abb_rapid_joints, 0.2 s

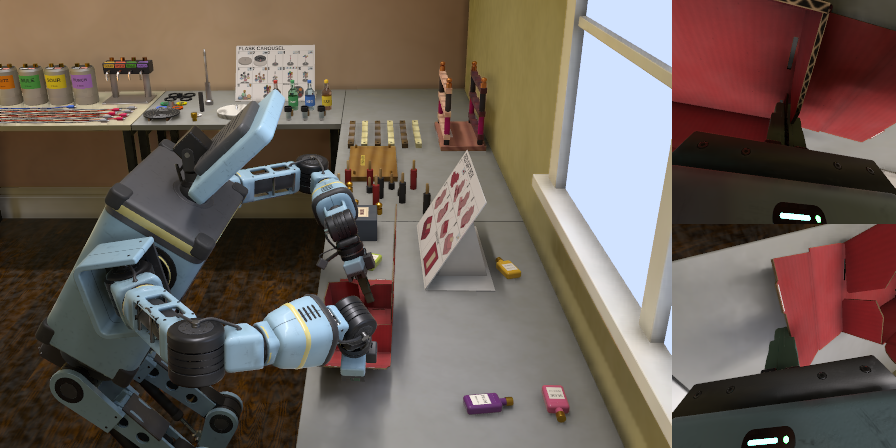R joints 134 54 -105 98 116 -68 35, 534 -237 78, -3 41 -91, -3 91 42, 0. L joints 121 45 -95 117 -113 72 -103, 529 159 35, 36 -13 -93, 0 99 -14, 2. Torso joints 318. Base. Camera 675 -1494 1010, -13 90 -42, 99 13 -2
T_ROB_R: MoveAbsJ [133.7,54.3,-105.5,97.5,116.1,-68.3,34.8], vmax, fine, tool0;
T_ROB_R: g_MoveTo 0.0;
T_ROB_L: MoveAbsJ [120.8,45.3,-95.3,117.3,-112.9,71.6,-102.5], vmax, fine, tool0;
T_ROB_L: g_MoveTo 2.2;
Set_torso [317.6];
Set_base [0.0,0.0,0.0];

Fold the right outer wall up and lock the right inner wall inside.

T_ROB_R: MoveAbsJ [134.4,52.0,-104.9,99.1,114.9,-67.5,38.8], vmax, fine, tool0;
T_ROB_L: MoveAbsJ [122.0,40.5,-97.0,115.1,-113.2,77.1,-102.0], vmax, fine, tool0;
T_ROB_L: g_MoveTo 0.4;
